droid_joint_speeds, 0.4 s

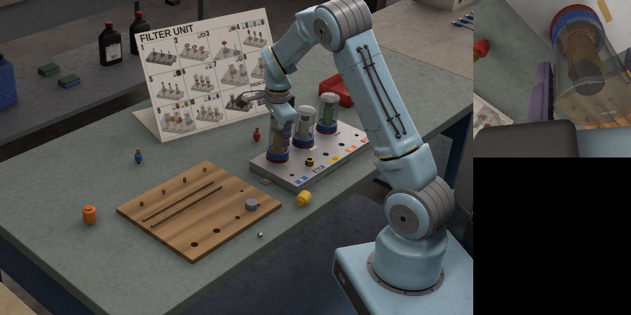R joints 59 32 -19 105 -1 53 77, 202 -476 953, -1 0 -100, -8 100 0, 62. Torso joints 511. Base. Camera 802 1040 1918, -26 -80 -55, -96 29 4

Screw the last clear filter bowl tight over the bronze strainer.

[0.31, -0.08, 0.58, 0.08, -0.38, -0.13, -1.55, 0.13, 0.004, 0.000, 0.000, 0.000]
